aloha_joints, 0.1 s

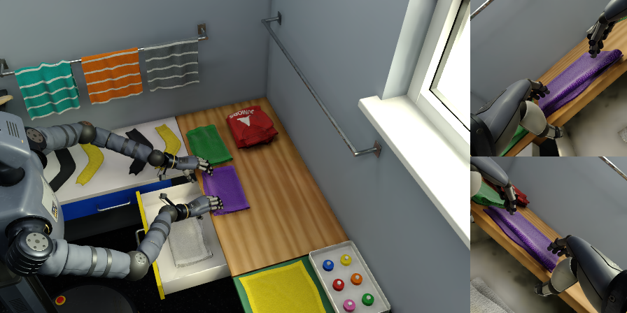R joints 52 4 -87 61 -18 -44 91, 663 78 821, 47 12 -88, 85 21 48, 80, tips 15 -1 124, 21 94 126, 4 94 125, -12 95 122, -28 96 107. L joints 41 43 -67 72 -16 -13 82, 679 263 821, 47 -12 -88, -85 21 -48, 80, tips 15 1 125, 21 -94 126, 4 -94 126, -12 -95 122, -28 -93 107. Torso joints 750. Base. Camera 401 -1091 2397, 21 66 -73, 95 -31 -1
[0.724, 0.757, -1.172, 1.260, -0.279, -0.219, 1.437, 0.83, 0.015, 0.001, 0.125, 0.021, -0.094, 0.126, 0.004, -0.094, 0.126, -0.012, -0.095, 0.122, -0.028, -0.093, 0.107, 0.904, 0.074, -1.519, 1.060, -0.310, -0.767, 1.592, 0.83, 0.015, -0.001, 0.124, 0.021, 0.094, 0.126, 0.004, 0.094, 0.125, -0.012, 0.095, 0.122, -0.028, 0.096, 0.107, 0.750, 0.000, 0.000, 0.000]

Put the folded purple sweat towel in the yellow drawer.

[0.692, 0.728, -1.130, 1.222, -0.317, -0.197, 1.436, 0.83, 0.015, 0.000, 0.125, 0.021, -0.094, 0.126, 0.004, -0.095, 0.125, -0.012, -0.095, 0.122, -0.028, -0.094, 0.107, 0.884, 0.057, -1.516, 1.015, -0.355, -0.744, 1.623, 0.83, 0.015, -0.001, 0.124, 0.021, 0.095, 0.126, 0.004, 0.095, 0.125, -0.012, 0.095, 0.122, -0.028, 0.095, 0.107, 0.750, 0.000, 0.000, 0.000]
